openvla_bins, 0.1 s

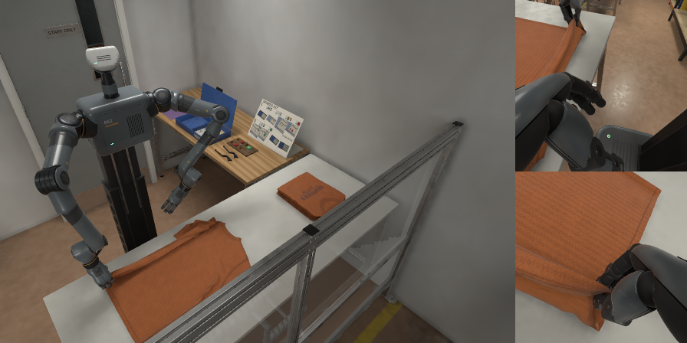R -680 493 1556, -12 50 86, 61 72 -34, 0, tips 18 47 120, 25 58 125, 6 55 124, -13 51 121. L -487 168 1853, -54 40 74, 32 -72 62, 72, tips 16 -3 123, 28 -91 125, 6 -91 125, -17 -91 121. Base. Camera 2195, 2 -80 -60

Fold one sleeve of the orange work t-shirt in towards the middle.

128 128 128 128 128 128 0 128 128 128 128 128 128 128 128 128 128 128 128 126 131 130 133 132 123 190 128 128 128 128 128 128 128 128 128 128 128 128 128 128 128
